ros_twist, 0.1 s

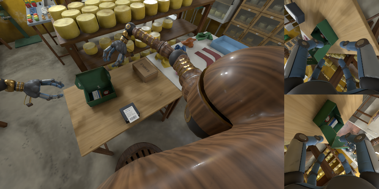R 798 -186 251, -9 74 -66, 12 67 73, 80, tips 0 -50 179, 50 0 179, 0 50 179, -50 0 179. L 802 244 172, -10 -74 -66, -11 67 -73, 80, tips 0 50 179, 49 0 179, 0 -49 179, -50 0 179. Base. Camera 99 -37 814, 46 -29 -84, -53 -85 0

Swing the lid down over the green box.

right_twist: {linear: {x: -0.006, y: 0.001, z: 0.008}, angular: {x: 0.00, y: 0.00, z: 0.00}}
right_gripper: {position: 0.080}
right_thumb: {thumb_x: 0.000, thumb_y: 0.000, thumb_z: 0.000}
right_index: {index_x: 0.000, index_y: 0.000, index_z: 0.000}
right_middle: {middle_x: 0.000, middle_y: 0.000, middle_z: 0.000}
right_ring: {ring_x: 0.000, ring_y: 0.000, ring_z: 0.000}
left_twist: {linear: {x: -0.010, y: -0.006, z: 0.010}, angular: {x: 0.00, y: 0.00, z: 0.00}}
left_gripper: {position: 0.080}
left_thumb: {thumb_x: 0.000, thumb_y: 0.000, thumb_z: 0.000}
left_index: {index_x: 0.000, index_y: 0.000, index_z: 0.000}
left_middle: {middle_x: 0.000, middle_y: 0.000, middle_z: 0.000}
left_ring: {ring_x: 0.000, ring_y: 0.000, ring_z: 0.000}
cmd_vel: {linear: {x: 0.036, y: 0.025}, angular: {z: -0.08}}
